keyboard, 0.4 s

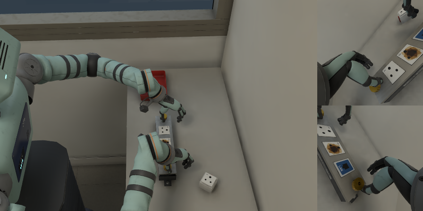R 68 950 590, 0 100 0, 93 0 37, 42, tips 7 11 104, 18 65 105, 3 65 106. L 54 949 793, 0 100 0, -100 -1 2, 42, tips 18 -10 105, 17 -65 105, 3 -65 105. Base. Camera 1011, 0 74 67, 100 -1 0

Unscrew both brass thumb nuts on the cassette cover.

R> d2 w15 x5 thumb 4 2 1 L> d6 f1 w12 x6 thumb -3 -2 0
